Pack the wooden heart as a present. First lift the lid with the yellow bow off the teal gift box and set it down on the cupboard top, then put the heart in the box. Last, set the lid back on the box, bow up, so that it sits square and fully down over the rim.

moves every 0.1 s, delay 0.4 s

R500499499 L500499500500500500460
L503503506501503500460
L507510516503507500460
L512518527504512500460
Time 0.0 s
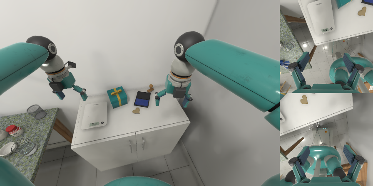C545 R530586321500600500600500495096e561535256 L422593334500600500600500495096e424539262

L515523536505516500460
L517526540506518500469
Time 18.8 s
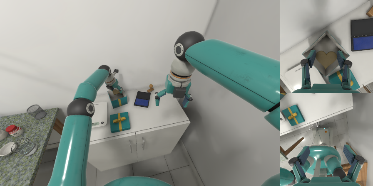C545 R530586321500600500600500495096e561535257 L453645401511595531595500467064e443585312

L500518501
L500510500
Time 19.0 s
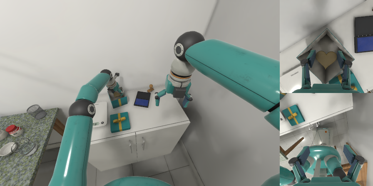C545 R530586321500600500600500495096e561535256 L453654402510595530595500467064e442588313

L500504500
hold
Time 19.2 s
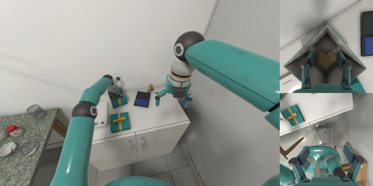C545 R530586321500600500600500495096e561535256 L453663402511595530595500467064e443593314

hold
hold
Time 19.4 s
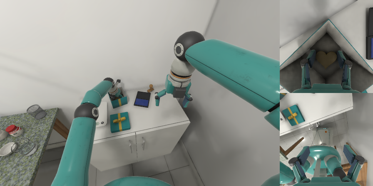C545 R530586321500600500600500495096e561535256 L453668403511595530595500467064e443596315

L500499499500500500510
L500498499500500500507
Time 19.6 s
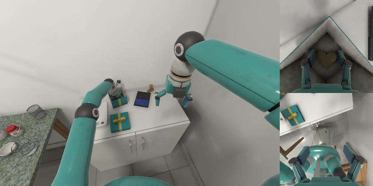C545 R530586321500600500600500495096e561535256 L453669403510595531595500468064e443597315

hold
hold
hold
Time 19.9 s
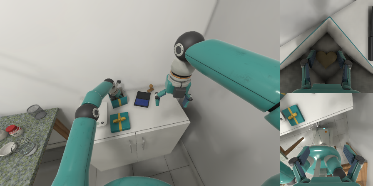C545 R530586321500600500600500495096e561535256 L453669403510595531595500468064e443597315

hold
L500493500
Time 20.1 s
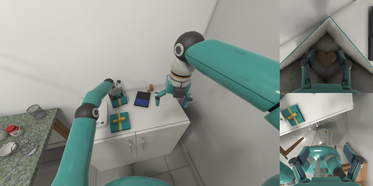C545 R530586321500600500600500495096e561535256 L453669403510595530595500468066e443597315

L500485499
L500474498
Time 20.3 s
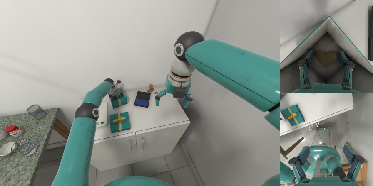C545 R530586321500600500600500495096e561535256 L453669403510595530595500467071e443597315

L499465496
L499460496
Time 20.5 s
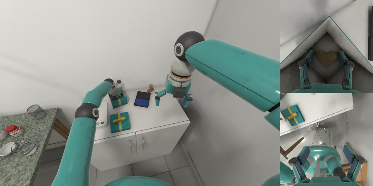C545 R530586321500600500600500495096e561535256 L453669403510595530595500468071e443597315

L499458496
L500461490500504500500
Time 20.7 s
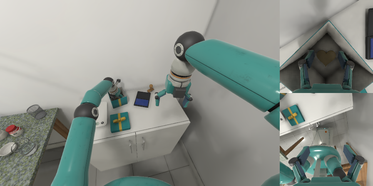C545 R530586321500600500600500495096e561535256 L453665403510595531595500468071e443596315

L501469478501511502500
L501481467501516503500
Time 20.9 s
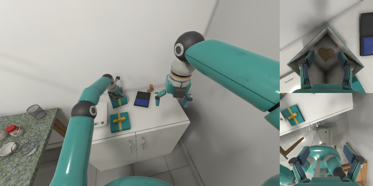C545 R530586321500600500600500495096e561535256 L453658402510595531595500468071e442591314

L502492459501518504500
L502500456501518504500
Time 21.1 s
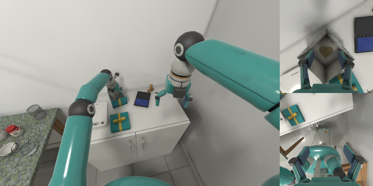C545 R530586321500600500600500495096e561535256 L453649401511595531594500467071e442587312

L503504456501518503500
L502506456501518503500
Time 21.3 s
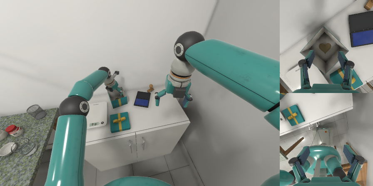C545 R530586321500600500600500495096e561535256 L453643396512594531591502458071e440578309

L502507456500518503500
L502507456500518504500
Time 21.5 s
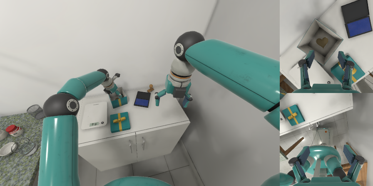C545 R530586321500600500600500495096e561535257 L454643387513595530584506446071e437569303

L503507456501518504500
L503506457501517503500
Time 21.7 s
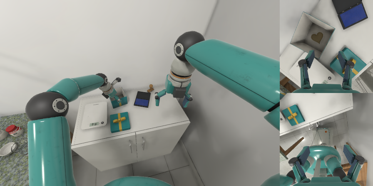C545 R530586321500600500600500495096e561535256 L455644378515594529576508436071e434561297

L502506459500517503500
L501505466500514503500
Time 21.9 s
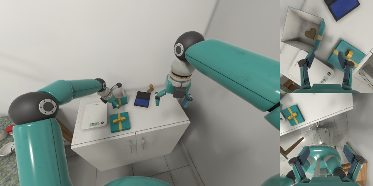C545 R530586321500600500600500495096e561535257 L455646368516595528566510426071e432557292

L501503475500510502500
L501501485500506501500
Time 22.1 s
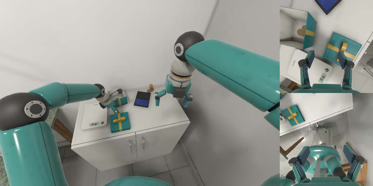C545 R530586321500600500600500495096e561535256 L456647359517595527555513418071e430552287

hold
hold
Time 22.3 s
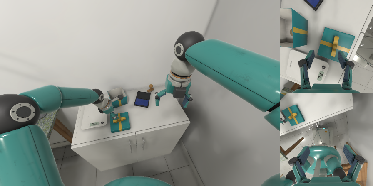C545 R530586321500600500600500495096e561535257 L457649351518595525545515412071e429549283

hold
L500499499
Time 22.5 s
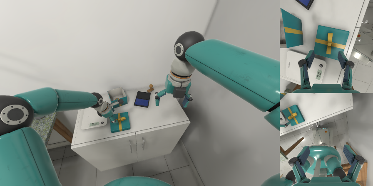C545 R530586321500600500600500495096e561535257 L457649346518595524538516409071e428547280

L500499499
hold
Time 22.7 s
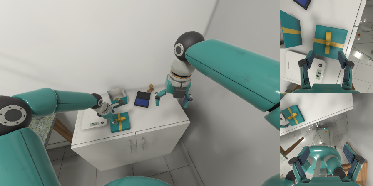C545 R530586321500600500600500495096e561535257 L457649345518595524538516409071e428547280

hold
L501507500500500500467
L502515501
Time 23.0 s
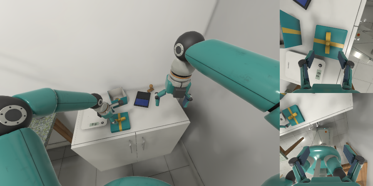C545 R530586321500600500600500495096e561535256 L457650345518595524538516409071e428547280

L502519502
L502518502
L501514501
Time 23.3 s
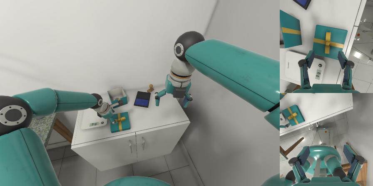C545 R530586321500600500600500495096e561535256 L457650345518595524538516409071e428547280

L501509500
hold
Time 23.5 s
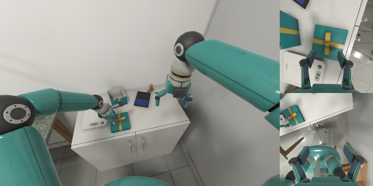C545 R530586321500600500600500495096e561535257 L457653346518595524538516409063e428549282

L500500500
hold
